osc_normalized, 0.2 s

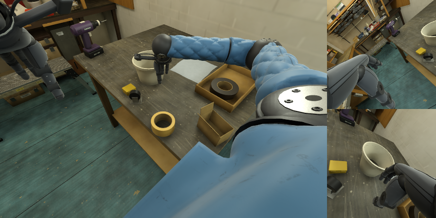R 524 -437 134, 0 0 -100, 71 -70 0, 52, tips 17 13 123, 27 81 125, 6 81 124, -16 81 121. L 467 -51 346, 0 0 -100, -100 0 0, 96, tips 17 13 122, 29 -106 123, 6 -107 125, -18 -107 121. Camera 98 -56 552, 48 -45 -75, -69 -73 0

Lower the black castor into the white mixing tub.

[0.142, 0.257, 0.031, 0.000, 0.000, 0.000, -0.07, 0.000, 0.000, 0.000, 0.000, 0.000, 0.000, 0.000, 0.000, 0.000, 0.000, 0.000, 0.000, 0.000, 0.000, 0.000, 0.000, 0.000, 0.000, -1.00, 0.000, 0.000, 0.000, 0.000, 0.000, 0.000, 0.000, 0.000, 0.000, 0.000, 0.000, 0.000]
